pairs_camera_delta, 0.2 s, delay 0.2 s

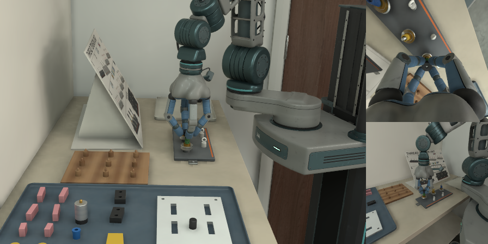R 13 22 1297, -4 95 32, 18 32 -93, 19, tips 0 -19 157, 18 0 157, 0 19 157, -20 0 157. Base. Camera 504, 4 -95 -32

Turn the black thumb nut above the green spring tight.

position x=+0 y=-1 z=+0 rotation rx=-2.0 ry=+46.3 rz=+15.4 grip=-15 thumb thumb_x=+0 thumb_y=+11 thumb_z=-5 index index_x=-18 index_y=+0 index_z=-10 middle middle_x=+0 middle_y=-18 middle_z=-10 ring ring_x=+17 ring_y=+0 ring_z=-9 | base forward=+0 left=+0 turn_left=+0.0
